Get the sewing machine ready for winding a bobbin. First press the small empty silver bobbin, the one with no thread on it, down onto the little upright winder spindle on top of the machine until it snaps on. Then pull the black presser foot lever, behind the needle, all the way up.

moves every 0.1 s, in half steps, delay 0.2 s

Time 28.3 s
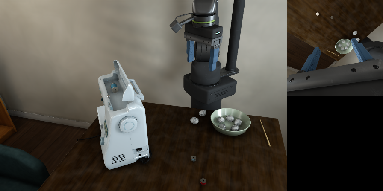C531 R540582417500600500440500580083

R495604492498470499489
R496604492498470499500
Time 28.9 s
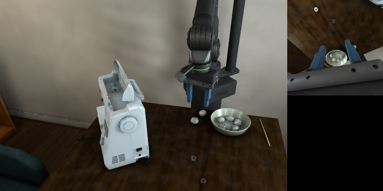C531 R538617413500600501416500555052

R496604492498470499500
R496604492498470499500
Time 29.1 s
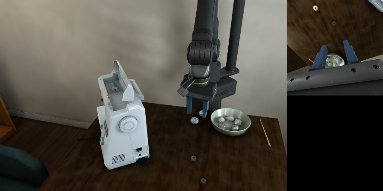C531 R538629412500600501411500545044

R495604490500470500500
R495604492500470500500
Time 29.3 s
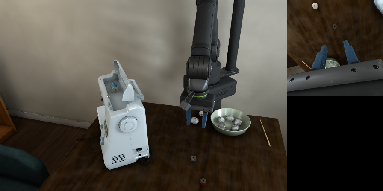C531 R537640412500600500406500534044

R496600492497470501500
R498590495497474501500
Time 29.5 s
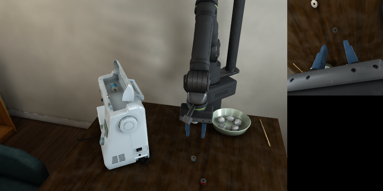C531 R537652410500600501403500523044

R500570496500480500500
R499546497500486500500
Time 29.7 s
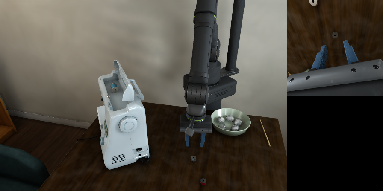C531 R536663410500600500401500512044

hold
hold
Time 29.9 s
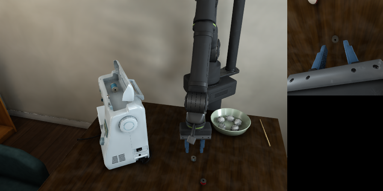C531 R536670409500600501400500505044

hold
R500502500
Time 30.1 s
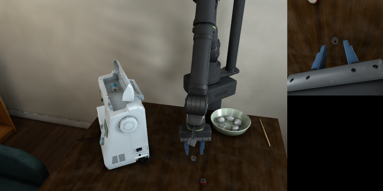C531 R536671409500600500400500504044

R500516500
R500530500
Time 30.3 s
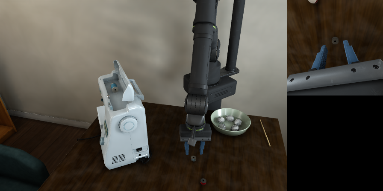C531 R536671409500600500400500504044

R499530502
R499524502
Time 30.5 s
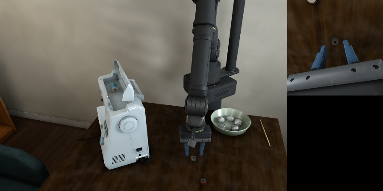C531 R536673409500600500400500504044

R502522501
R501520498
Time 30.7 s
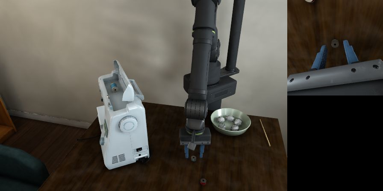C531 R536676410500600500400500504044

R500510500
hold
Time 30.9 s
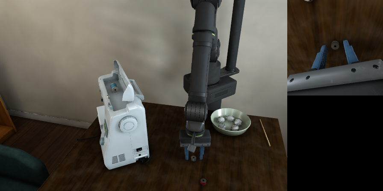C531 R536679410500600500400500504044

hold
R500500500500500500460
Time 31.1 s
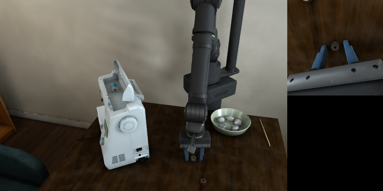C531 R536679410500600500400500504044

R500500500500500500460
R500500500500500500460
hold
R500500500500500500473
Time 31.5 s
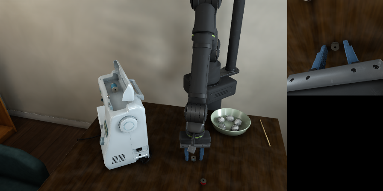C531 R536679410500600500400500504044

hold
hold
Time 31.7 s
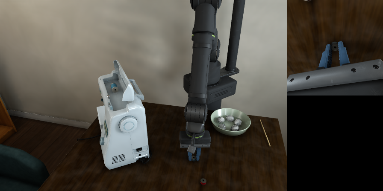C531 R536679410500600500400500504019

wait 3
R495476496
R486448493
R469428486500498500500
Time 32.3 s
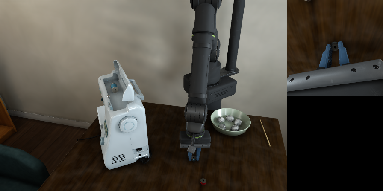C531 R536679410500600500400500504018

R455420479500494500500
R448418479500492500500
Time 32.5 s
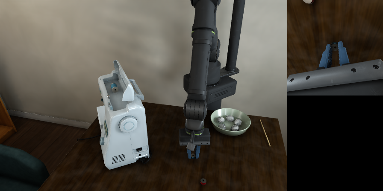C531 R535674409500600500400500504018

R444416477502492501500
R444420479502492501500
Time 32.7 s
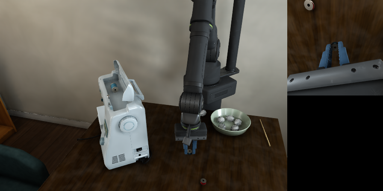C531 R530665407500600500400500502018

R443420481500490500500
R443420481500490500500
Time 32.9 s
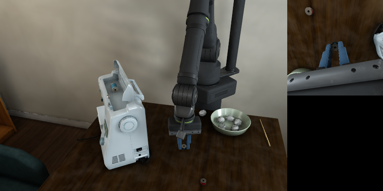C531 R524656404500600500400500499018

R439420481500492500500
R438420483500492500500
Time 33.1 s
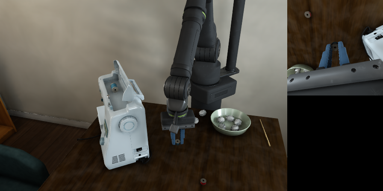C531 R518647402500600500400500495018

R437422487500490500500
R438424490500490500500
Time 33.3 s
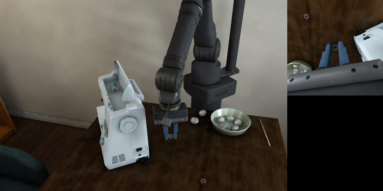C531 R511638400500600500400500492018

R433422490499492502500
R432424494501492503500
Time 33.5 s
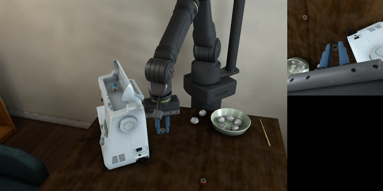C531 R504629399501600500401501488018

R430426498502490501500
R431430502500490500500
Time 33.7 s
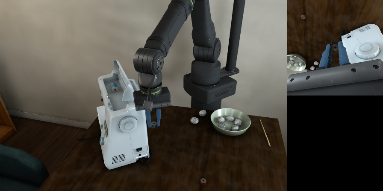C531 R497621398500600500401500485018

R426430509500492500500
R423436518500492500500
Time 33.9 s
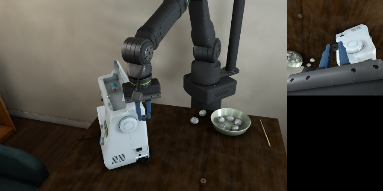C531 R489612397500600500402500481018

R422446526500490500500
R422460544500490500500
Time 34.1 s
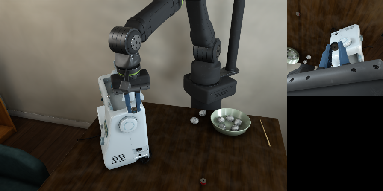C531 R481604398500600500402500478018

R425478558500492500500
R440506569499494502500
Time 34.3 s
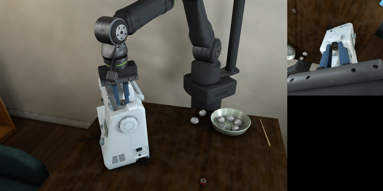C531 R473598401500600500403500474018

R458530574
R476540559502498501500
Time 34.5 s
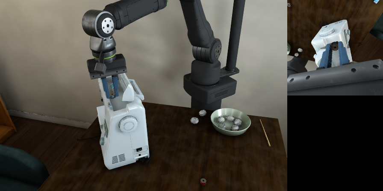C531 R464596407501600500404501471018

R488540538
R497524518
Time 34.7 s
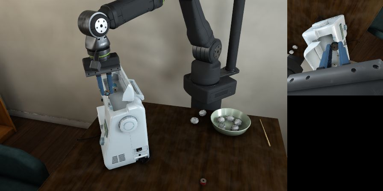C531 R460599416500600499405500470018

hold
hold
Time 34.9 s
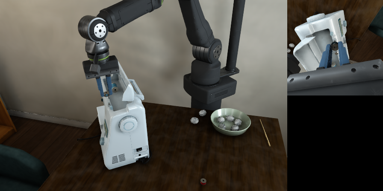C531 R458603420500600500405500469018

hold
hold
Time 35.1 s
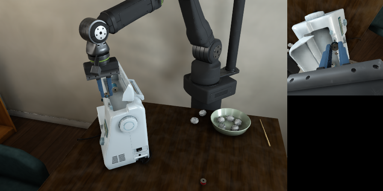C531 R458604421500600500405500469018

R501520503
R502538505
R501534503
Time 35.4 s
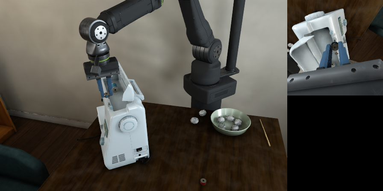C531 R458604421500600500405500469018

R501524503
R500518500
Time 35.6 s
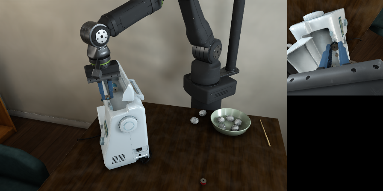C531 R458608421500600500405500469018

R500516500
R500516500
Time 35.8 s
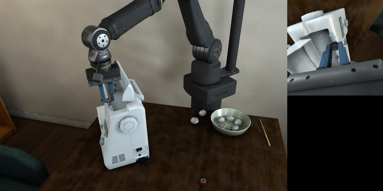C531 R458611422500600500405500469018

R500516500
hold
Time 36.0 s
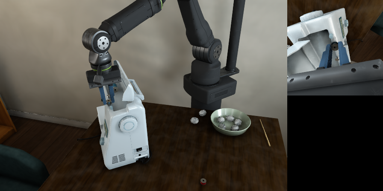C531 R458613422500600500405500469018

hold
R500504500
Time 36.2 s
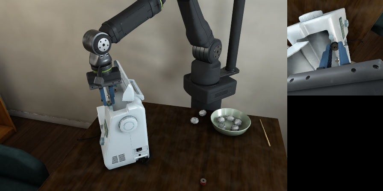C531 R458614422500600500405500469018

R500500500
R500498500
hold
hold
R500498500500500500519
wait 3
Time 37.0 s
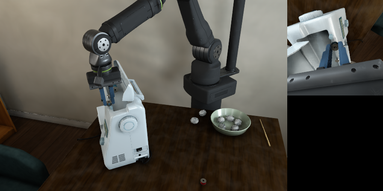C531 R458614422500600500405500469018

hold
hold
